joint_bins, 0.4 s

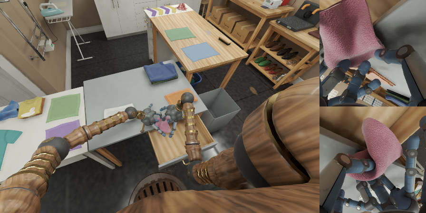R joints 90 -3 -71 103 26 -108 -98, 523 -226 858, 3 47 -88, 6 88 47, 0, tips 0 -9 173, 116 0 177, -19 6 173, -116 0 177. L joints 24 49 -106 78 78 -33 -41, 578 -190 831, 1 -67 -74, 0 74 -67, 18, tips 0 18 178, 144 0 159, 0 -20 179, -146 0 157. Torso joints 532. Base. Head -20 56. Camera 103 -25 1764, 52 -19 -83, -34 -94 0

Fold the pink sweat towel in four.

114 114 141 135 113 129 131 0 128 128 128 128 128 128 128 127 127 128 128 128 145 128 121 138 128 125 123 40 128 130 129 128 128 128 128 128 128 128 128 128 128 128 128 128 128 128
